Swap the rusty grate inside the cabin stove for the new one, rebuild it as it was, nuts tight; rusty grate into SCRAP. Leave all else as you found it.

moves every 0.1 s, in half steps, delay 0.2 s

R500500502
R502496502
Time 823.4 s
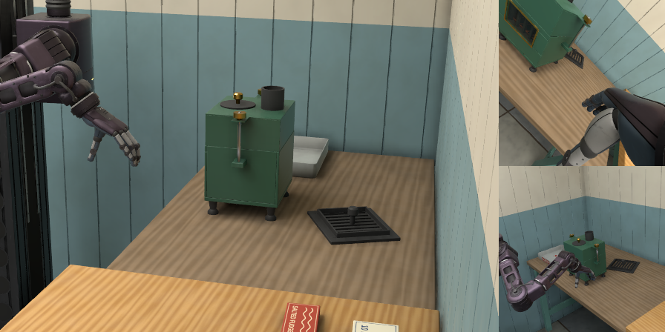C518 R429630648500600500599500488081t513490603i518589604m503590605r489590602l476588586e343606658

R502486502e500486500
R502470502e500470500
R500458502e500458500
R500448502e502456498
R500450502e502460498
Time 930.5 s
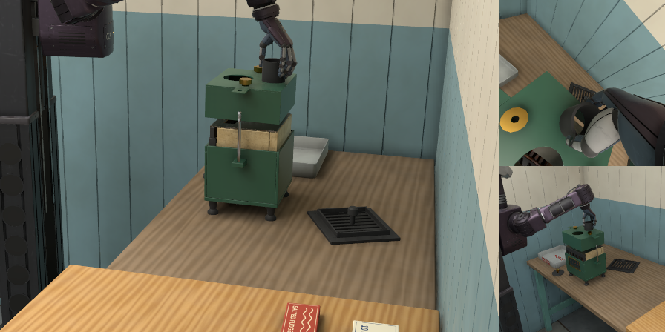C518 R513588706468594506592533479050t515520604i519582605m503582605r489572602l478572593e458526661

hold
hold
hold
R496478502
R496468502
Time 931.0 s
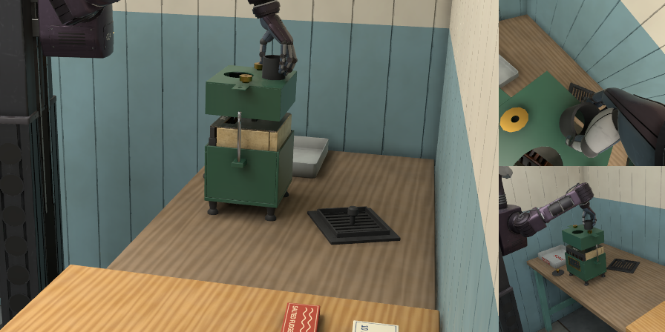C518 R513586707468594506592533479050t515520604i519582605m503582605r489572602l478572593e457524662

R496454502
R496448502e491472507
R498440500e487460511
R498432498500502504500e485460511
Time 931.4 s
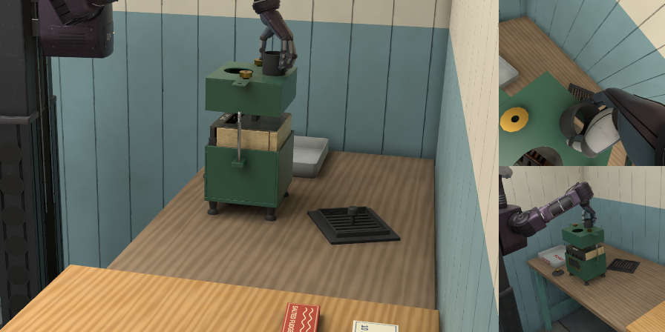C518 R513583706468594506592533479050t515520604i519582605m503582605r489572602l478572593e457523662

R499424490500504504500e479458511
R499420480500506504500e479462509
R502424466500510504500e476468502
R505432452500514504500e478470502
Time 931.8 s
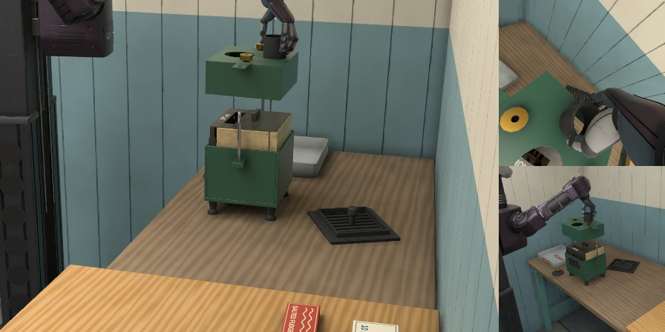C518 R513574706468594506592533478050t515520604i519582605m503582605r489572602l478572593e454515663

R508452438500516504500e478484492
R509468430500518504500e483498485
R509488424500520506500e487512479
R509500426500520504500e493514481
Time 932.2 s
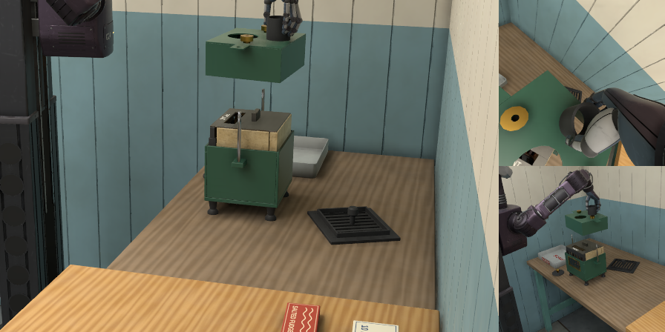C518 R515561696469595509590532470050t516520604i519582605m503582605r489572602l478572593e449510663

R509510430500520504500e495518482
R509514432500520504500e497522482
R507518432500518504500e497522484
R507518430500518504500e499526484
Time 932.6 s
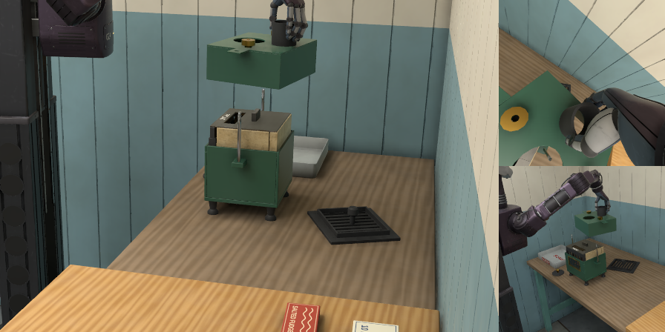C518 R518563680470594513584533457050t516520604i519582605m503582605r489572602l478572593e448512658

R507518432500518504500
R507518432500520504500
R505518432502520504500
R503518434502520502500
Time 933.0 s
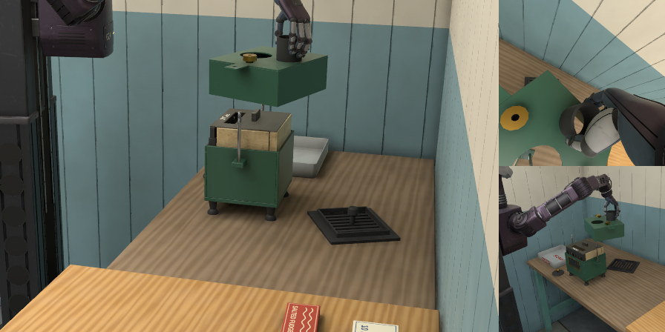C518 R520569666471594516578533447050t516520604i519582605m503582605r489572602l478572593e448517654

R497522436502520502500
R493524435500520502500
R487526437500522504500e497526488
R482526439502522504500e495524488
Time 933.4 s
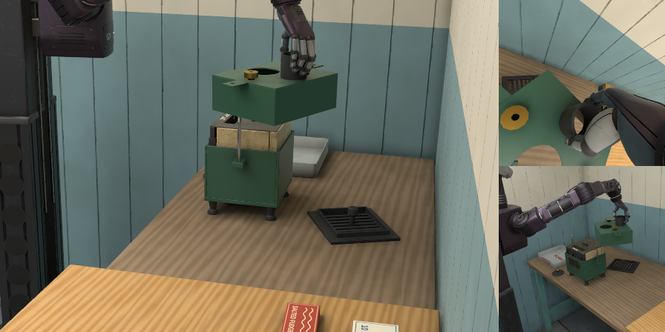C518 R522576651474594520570533436050t516520604i519583605m503582605r489572602l478572593e448523652

R478530442502522502500e491526483
R474532446502522502500e487534481
R468534448502524504500e483534479
R466532449502524504500e481530481
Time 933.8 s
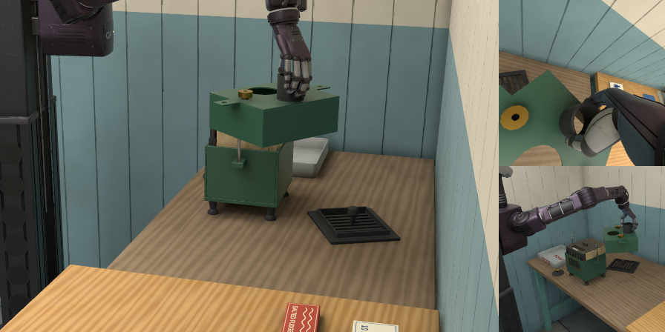C518 R520585638477595523559532426050t516520604i519582605m503582605r489572602l478572593e447528648

R459534453502524502500r501497500l499499500e476530476
R455534457502524502500e472532476
R453534460502522502500r501495499e472526478
R453534462502522502500r501493499l500502500e471526480
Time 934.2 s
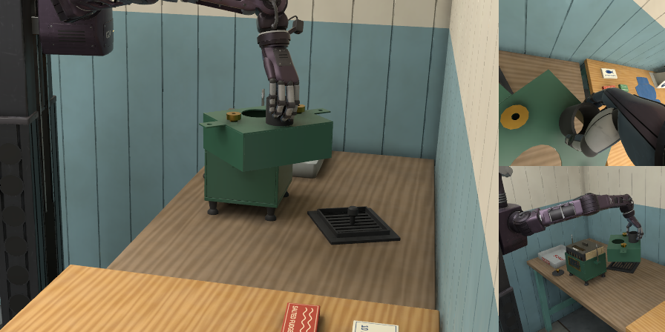C518 R514595627480595526546532417050t516520604i519583605m503582605r489572602l477571593e443535642

R450536464502522502500r501495499e471522482
R450534464504524502500r501498500l501500500e471528482
R451534462504524502500e471532482
R451534462504524502500
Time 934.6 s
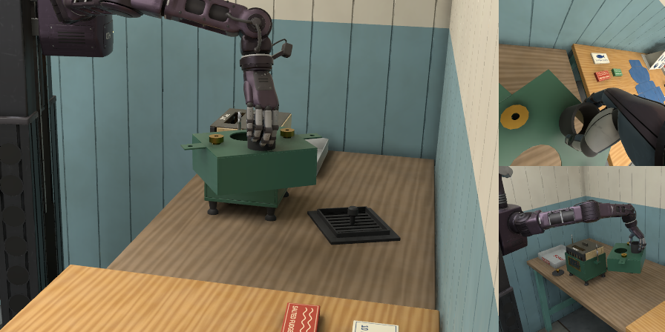C518 R505605618485595528532531411050t517520604i519583605m503582605r488572602l477573592e437540637

R449536462502524502500r501495500
R451536462502522502500
R451534462502522500500
R451534462502522500500
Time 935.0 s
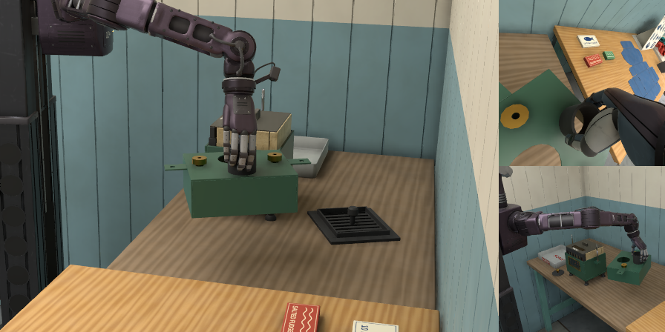C518 R496615610489595530516531406050t517520604i519583605m503582605r488572602l477571593e432546633

R450534464502524500500e475526490
R450534464502524500500
R452530464504522500500
R456526467504520500500
